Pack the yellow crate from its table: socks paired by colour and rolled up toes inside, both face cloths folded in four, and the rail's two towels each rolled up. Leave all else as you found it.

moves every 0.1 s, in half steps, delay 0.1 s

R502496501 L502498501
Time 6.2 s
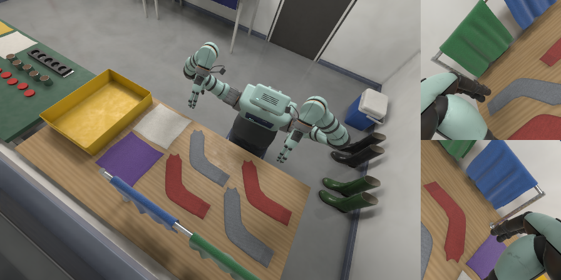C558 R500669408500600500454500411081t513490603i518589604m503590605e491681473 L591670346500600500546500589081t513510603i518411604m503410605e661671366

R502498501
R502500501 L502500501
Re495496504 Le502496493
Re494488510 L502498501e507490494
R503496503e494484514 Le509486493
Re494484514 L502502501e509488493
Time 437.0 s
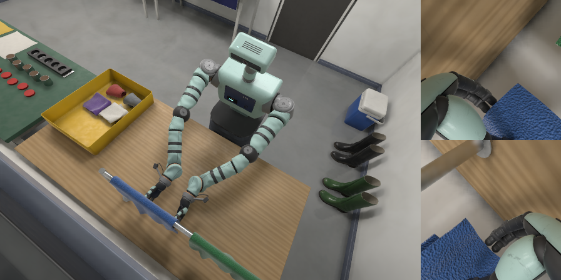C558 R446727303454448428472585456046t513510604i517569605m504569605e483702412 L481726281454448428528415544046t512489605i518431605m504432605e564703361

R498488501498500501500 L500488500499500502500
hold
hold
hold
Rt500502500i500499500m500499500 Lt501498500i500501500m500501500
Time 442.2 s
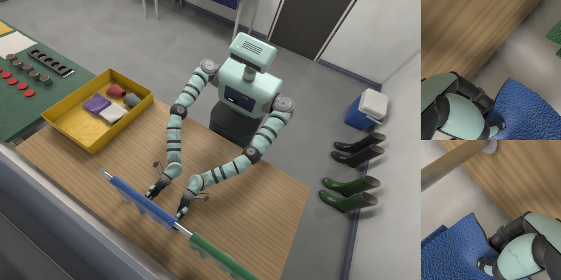C558 R447723306454448428472586456000t513536603i518549604m504548603e478698413 L482722283454449428527414543000t514465603i517452605m503453604e568701357

R516466527503500497500e469464515 L520468526503500497500
R514468527504500499500 L519470524503500497500e526476480
R513468525506500498500 L517472524504500499500
R515468525505500496500 L517470524504500499500
R515468525503500497500 L517470522503500497500
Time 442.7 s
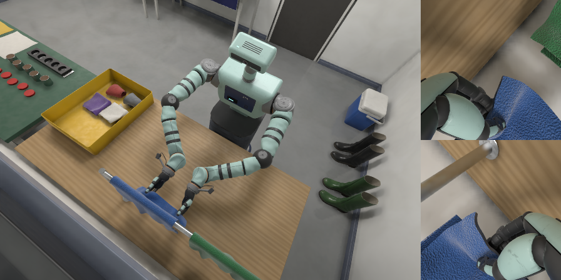C558 R451715313452454425475589461000t513536603i518549605m504548603e465686419 L487714290452454425525411539000t514465603i517452605m503453605e580693348

R513468525503500497500 L517470522503500497500
R513468523503500497500 L517470522503500497500
R512474520504500499500 L514476519504500499500
R509480516 L510482514504500499500
R505488509 L507488509
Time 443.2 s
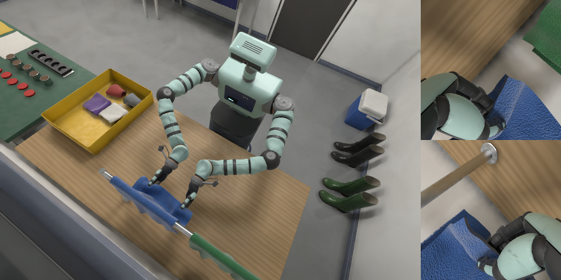C558 R454708318452457424477590464000t513536603i518549605m504548603e461680423 L490708295451458424523409536000t514465603i517452605m503453605e585689346

hold
hold
hold
hold
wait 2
L501496504
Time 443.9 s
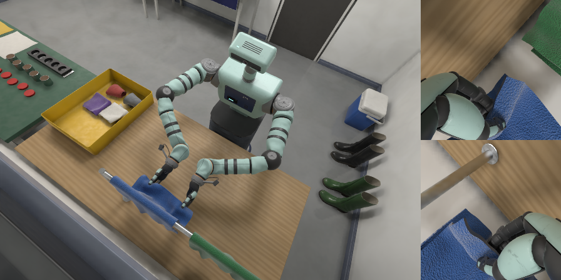C558 R454708318452457424477590464000t513536603i518549605m504548603e461680423 L490708296451458424523409536000t514465603i517452605m503453605e585689345

hold
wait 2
B493500500
B480500500
L507490509 B466500501
B454500501
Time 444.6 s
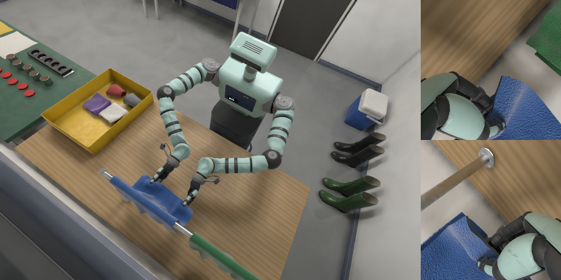C558 R458709324452458423477591464000t513536603i518549605m504548603e465680430 L494709301451458423522409535000t514465603i517452605m503453605e590689352

B447500501
B446500501
B451500500
B460500500
B474500501
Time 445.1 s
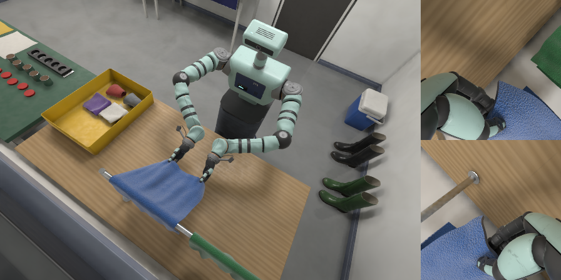C558 R474707348452457424476590464000t514536603i518549605m504548603e480680452 L510707326452457424523410536000t514465603i517452605m503453605e604689375

hold
hold
B500500500
R504496505 L504496505
R519486530503500497500 L519486530503500497500
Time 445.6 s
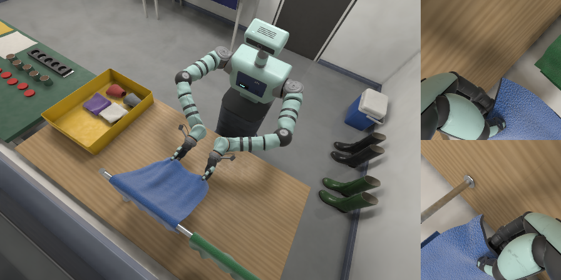C558 R474709349452457423477591464000t514536603i518549605m504548603e481680455 L511709326452458423522409535000t514465603i517452605m503453605e606689377

R530486546510500493500 L528488546510500493500
R534492555516500489500 L534492555516500491500
R538498560519500486500 L538496560520500488500
R541498565521500486500 L539496564521500486500
R544494567523502485500 L539494566521500486500
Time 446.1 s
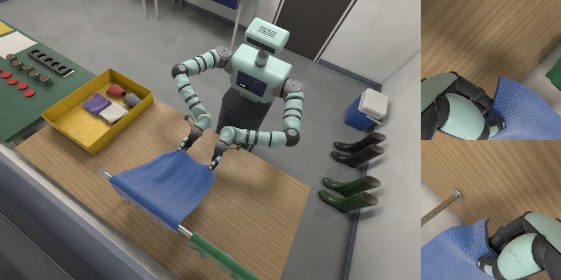C558 R484708364449474418486597478000t514536603i518549605m504548604e475674462 L520708341448475418513403521000t514465603i517452605m503453605e614685375

R544492567523502485500e494464516 L541494565523500485500
R541494563523500485500 L541496563523498485500
R538496560525500485500 L538496560523498485500
R537496556525502485500 L535496557523500485500e508470500
R536496552523502485500 L532498553523500485500
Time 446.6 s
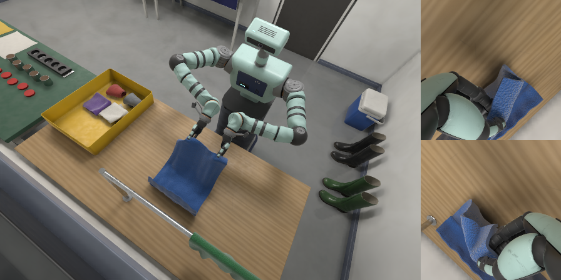C558 R494708381447500415500600500000t514537602i518549605m504548604e473664467 L530708358446499416500400501000t514465603i517452605m503453604e619678374

R533498549523502485500 L533500549523498485500
R530504548521502486500 L530504548523498485500
R529510544521500486500 L529510544521500486500
R525516539519500486500 L525514539520500488500
R521516531516500489500 L520516534518500489500
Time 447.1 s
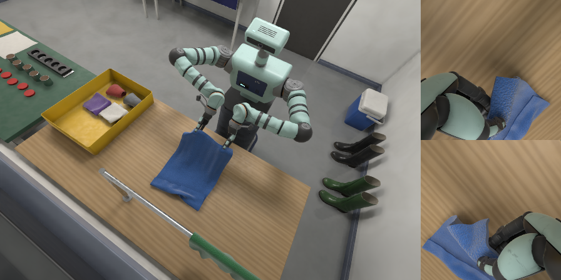C558 R501711392448521417511598518000t514537602i518549605m504548604e473660470 L537711369447520418489402483000t514465603i517452605m503453604e621673374

R517514524514500492500 L515514525514498490500
R514510519510502493500 L511510518510498493500
L508504512505500496500
R504498505501500498500
hold
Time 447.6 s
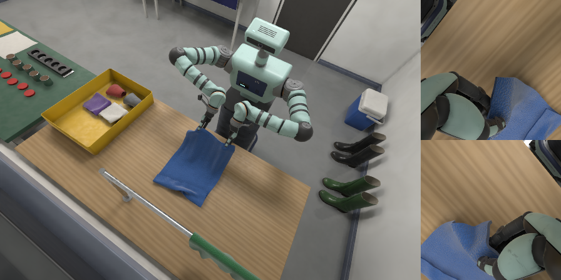C558 R504715397449531420517595526000t514537602i518550605m504549604e473659470 L540715375449531420483405474000t514464603i517452605m503453604e621672374

hold
hold
hold
L500498500
R502498501
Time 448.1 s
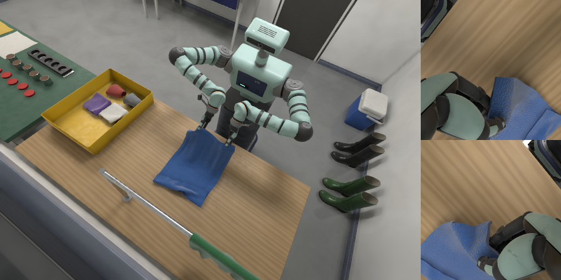C558 R504715397449531420517595526000t514537602i518550605m504549604e473659470 L540715374449531420483405474000t514464603i517452605m503453604e621672374

hold
hold
R501496502
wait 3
R507504509505500496500 L507504509505500496500
R511512516512500492500 L511512516512500492500
R514518519516500491500 L514518521518500489500
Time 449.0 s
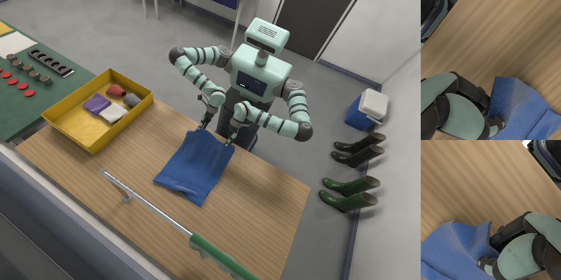C558 R505716398450535421519594529000t514537602i518550605m504549604e473659470 L541716375450534421481406471000t514464603i517452605m503453604e621672374

R515522523520500488500 L515522525520500488500
R515524525523500485500 L515524525521500486500
R515526523523500485500 L515526523523500485500
R514526521523500485500 L514526521525500485500
R512526520525500485500 L512524520525500485500
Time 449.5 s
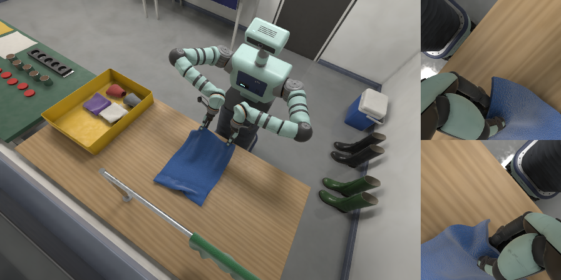C558 R509724404455555430529583547000t514537602i518550605m504549604e473661469 L545724382455555430471417453000t514464603i517452605m503454604e620674374

R511526518525500485500 L511524518524500483500
R511524516522500483500 L511524516522500483500
R508524514522500483500 L510524514523500485500
R508524512523500485500 L508524512525500485500
R507524510525500485500 L507524510525500485500
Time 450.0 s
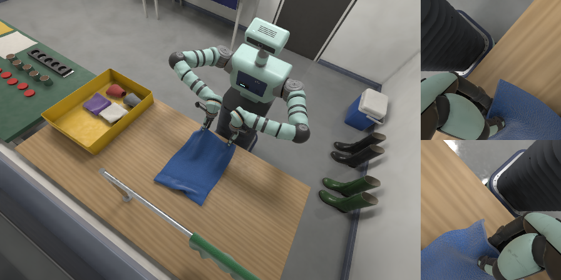C558 R512732409465576445540565564000t514537602i518550605m504549604e473665467 L548732386465576445459435436000t514464602i518451605m503454604e618677374

R507524509525500485500 L507524509523500485500
R507522509523500485500 L507524509523500485500
R505522509523500485500 L505522509523500485500
R504520507521500486500 L504520507521500486500
R504518505517500487500 L503518503520500488500
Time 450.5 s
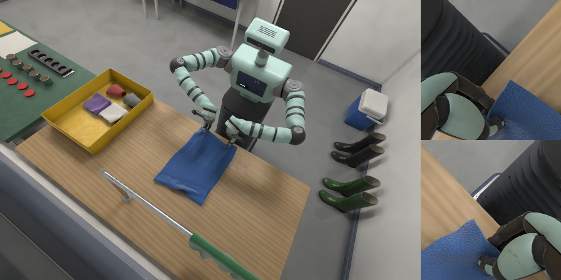C558 R513740411477590464548543576000t514538602i518550605m504549604e474671463 L549740389477590464452457424000t514464602i518451605m503454604e615681375

R501514504514500490500 L503514503516500489500
R501508502510500493500 L502508501510500493500
R501504502
R502498501502500499500
L501498504
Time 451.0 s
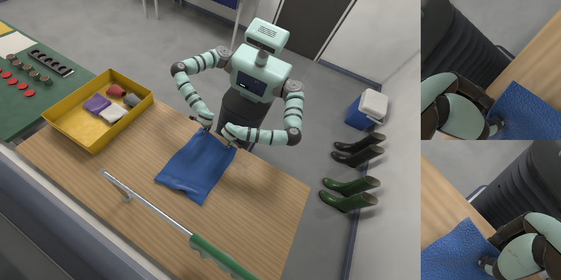C558 R514744412483595473551531580000t514538602i518550605m504549604e475674462 L550743389483595474449469420000t514463602i518451605m503453604e613683375

R501496502
hold
R501498502
hold
R501498504 L502496501
hold
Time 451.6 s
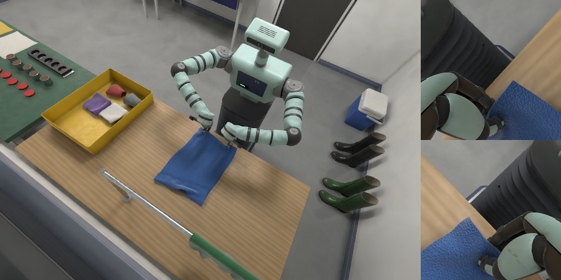C558 R514744412483595474551531580000t514538602i518550605m504549604e475674462 L550744389483595474449469420000t514463602i518451605m503453604e613683375

R501498502
hold
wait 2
R499498498503500497500 L499498498503500497500
R496498495505500496500 L496500493507500494500
R495500489509500493500 L493500490509500493500
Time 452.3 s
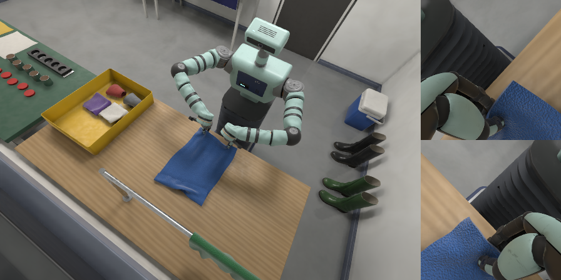C558 R513744411485596476551529581000t514538602i518550605m504549604e475675461 L549744389485596476449472419000t514463602i518451605m503453604e612684375

R492500488510500493500 L492500488509500495500
R490502486510500493500 L492502486510500493500
R492502486510500493500 L491502484510500491500
R492502486509500495500 L490502486509502493500
R492502486505500496500 L490502486505500496500
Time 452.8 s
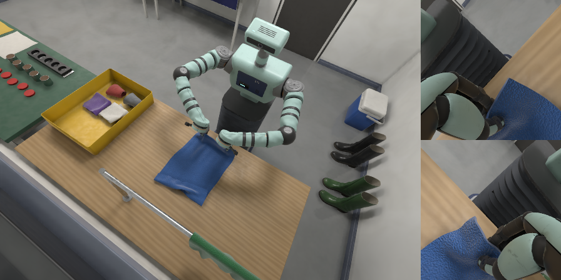C558 R511745407491599486553516583000t514538602i518550605m504549604e479678457 L547745384492599486447484417000t514463602i518451605m503453604e606685377

R490502486503500497500 L492502486504500499500
R490502486503500497500 L492504486504500499500
R490504486504500499500 L490504486503500497500
R492506486502500499500 L490504486
R492506486 L492506486500500500500
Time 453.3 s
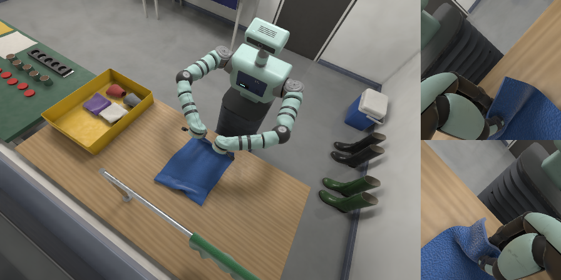C558 R508747403494599490553512584000t514538602i518550605m504549604e483681453 L544747380494599490447488416000t514463602i518451605m503453604e601687379

R492506488e513524488 L492508488
R493506490e510528491 L493508490
R493508491e512524490 L493506490
R494506493e511520488 L495506491
R496504495500500500500e510518493 L498504494
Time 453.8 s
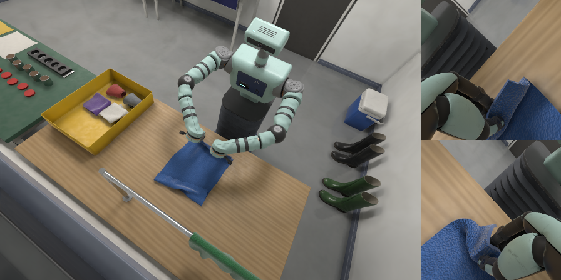C558 R506750399494599490553512584000t514538602i518550605m504549604e485686451 L542750376494599490447488416000t514463602i518451605m503453604e598689381

R499502498
hold
hold
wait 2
R501496502498500501500 L501496502t500491497
R501496502497500503500 L501496502496500501500t500492497i500510496
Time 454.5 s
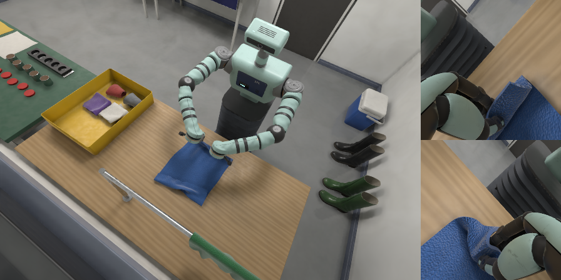C558 R505750399494599490553512584000t514538602i518550605m504549604e485687451 L541750376494599490447488416000t514463602i518451605m503453604e597689381

R501496502495500504500t500504499i499492498m500499500 L501494502495500504500t500496499i500508497m501501499
R500494500495500504500t500495501i500498499m500502501 L500494500495500505500t499504501i500502499m501498500
R500494500493500504500t499488502i500502500m500504501 L499494498495500504500t498511502i499497500m500494501
R499494498493500504500t499489502 L501496498493500504500t498510502i499498500m500496501
R498494499493500504500t500487502i500507501m500506501 L499496498493500504500t499513501i500493500m500491501
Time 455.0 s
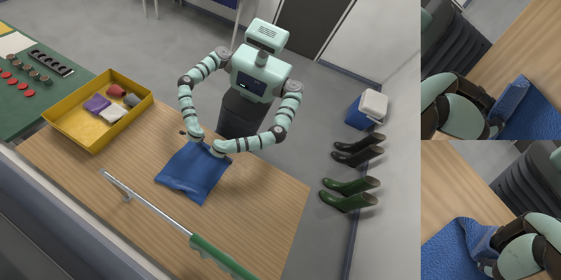C558 R505750398490598484553518583007t513531603i518550605m504551605e483686453 L541750375491598485447482417007t513469604i518450605m504450605e599689380

R497494497493500504500t500495501i500503500m500503500 L499496496493500504500t500504501i500498500m500497500
R495496497493500504500t500493500i500507500m500506500 L498494494493500506500t500507500i500493500m500493500
R495496497493500506500t500499500i500501500m500501500 L498494494493500506500t500501500i500498500m500498500
R495496495493500506500t500496500i500504500m500504500 L498496494491500505500t500504500i500495500m500496500
R494496493491500505500 L498496492491500505500
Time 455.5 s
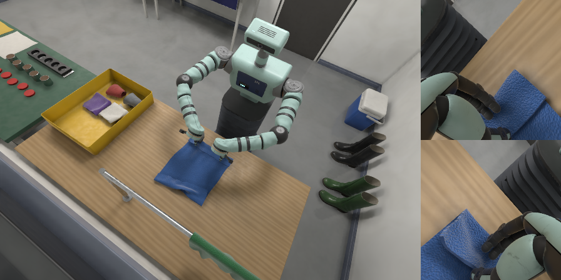C558 R503749396486597478552526582023t513522605i518557605m504557605e482685454 L540749373486597478448474419023t512478604i518443605m504443605e601688379

R490496493491500505500 L497496488491500507500
R487496491491500507500 L496496485491500507500
R487496489491500507500 L497496482491500507500
R485496490490500507500 L496496480491500507500
R483496490490500507500 L496496480491500505500
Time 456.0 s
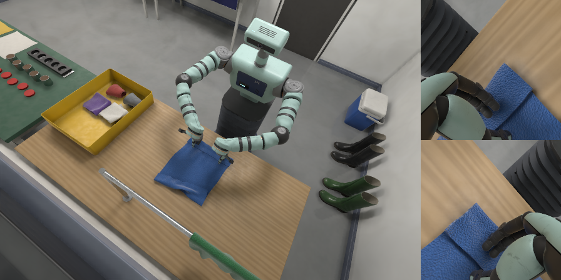C558 R500749393481594470550535579028t512519605i518559605m504559605e481685455 L538749368481594471450465421028t512480605i518440605m504441605e602689379

R483496490491500507500 L499496482489500505500
R485496492491500505500 L500496484490500507500
R488496493491500505500 L500496484491500507500
R489494497491502505500 L501494489491498507500
R492492500489504505500 L502492493492496508500
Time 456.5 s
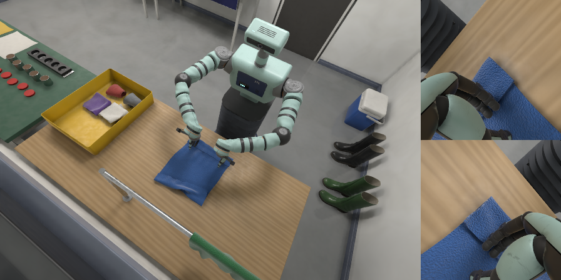C558 R496749390477590463548544576028t512519605i518559605m504560605e480686456 L537749363477590463451457424028t512480605i518440605m504441605e604689378

R495484504490506503500 L505484495494492510500
R493474504489510499500 L507474494496490509500
R494464502489512499500 L505466496498490509500
R495458504491510498500 L505460496498490509500
R495458504491510498500 L505456496498490509500e513474494
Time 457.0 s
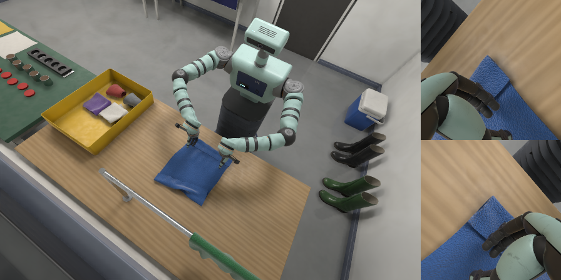C558 R493743390472585456554552567028t512519605i518559605m504560605e475682461 L538743361472586457462449423028t512480605i518440605m504441605e610686376

R497460503491510498500 L504458499498492507500
R497464505494506500500 L504464501497494505500
R499472504496504499500 L504472501499494504500
R501484502 L504484501
hold
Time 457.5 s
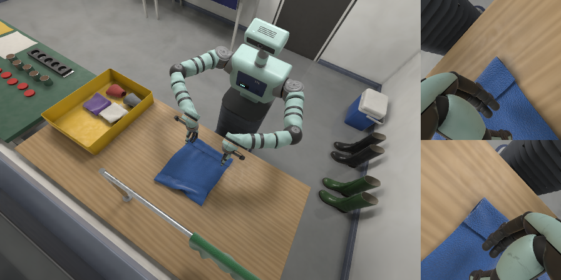C558 R492734390470583452558555559028t512519605i518559605m504560605e473678464 L539734360470583453471445422028t512480605i518440605m504441605e614680375

hold
hold
hold
R502496506 L501496504 B501500500
R504496507 L504496507 B503500500
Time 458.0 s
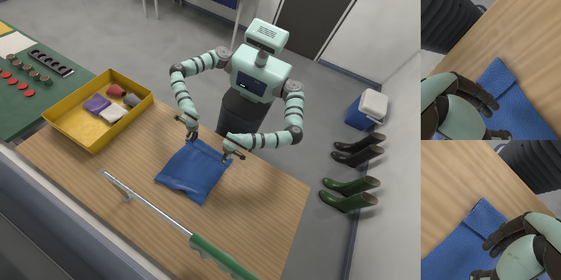C558 R492734390470583453558555560028t512519605i518559605m504560605e473678464 L539734360470583453470445422028t512480605i518440605m504441605e613680375

R507498509 L507498509 B504500500
R507498510 L507498510 B506500500
R508498514 L511498516 B508500500
R511498518 L511498518 B510500500
R512498521e496492507 L512498520 B511500500
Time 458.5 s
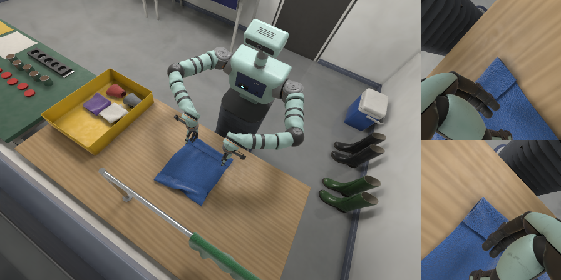C558 R492734390470583452558555560028t512519605i518559605m504560605e469678463 L539734360470583453470445422028t512480605i518440605m504441605e614680371

R515496523 L514496521 B512500500
R515496525 L517496524 B513500500
R517498524 L518498526 B515500500
R515498525 L518498526500500500500 B515500500
R516498527 L518498526 B515500500
